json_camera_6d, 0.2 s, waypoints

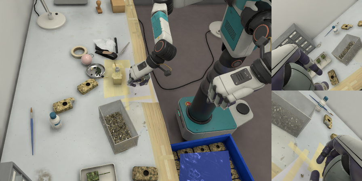R 7 -21 1048, -8 60 79, -97 15 -21, 3, tips 17 32 104, 19 63 105, 6 36 87, -9 31 79, -18 32 70. L 226 29 637, -8 60 79, 99 -7 15, 0, tips 20 -32 122, 21 -63 123, 6 -28 83, -8 -25 78, -19 -28 75. Camera 1636, 8 -60 -79
{"right": {"position": [0.007, -0.021, 1.048], "rotation": [0.246, 0.782, -0.572, -0.966, 0.151, -0.210], "gripper": 0.003, "thumb": [0.017, 0.032, 0.104], "index": [0.019, 0.063, 0.105], "middle": [0.006, 0.036, 0.087], "ring": [-0.009, 0.031, 0.079], "little": [-0.018, 0.032, 0.070]}, "left": {"position": [0.226, 0.029, 0.637], "rotation": [-0.146, -0.794, 0.590, 0.986, -0.071, 0.149], "gripper": 0.000, "thumb": [0.020, -0.032, 0.122], "index": [0.021, -0.063, 0.123], "middle": [0.006, -0.028, 0.083], "ring": [-0.008, -0.025, 0.078], "little": [-0.019, -0.028, 0.075]}}

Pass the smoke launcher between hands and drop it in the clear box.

{"right": {"position": [0.008, -0.020, 1.050], "rotation": [0.212, 0.787, -0.579, -0.974, 0.124, -0.189], "gripper": 0.003, "thumb": [0.017, 0.032, 0.104], "index": [0.018, 0.063, 0.105], "middle": [0.006, 0.036, 0.087], "ring": [-0.009, 0.031, 0.078], "little": [-0.018, 0.032, 0.071]}, "left": {"position": [0.226, 0.029, 0.637], "rotation": [-0.147, -0.794, 0.590, 0.986, -0.071, 0.150], "gripper": 0.000, "thumb": [0.020, -0.032, 0.122], "index": [0.021, -0.063, 0.123], "middle": [0.006, -0.028, 0.083], "ring": [-0.008, -0.026, 0.079], "little": [-0.016, -0.028, 0.074]}}
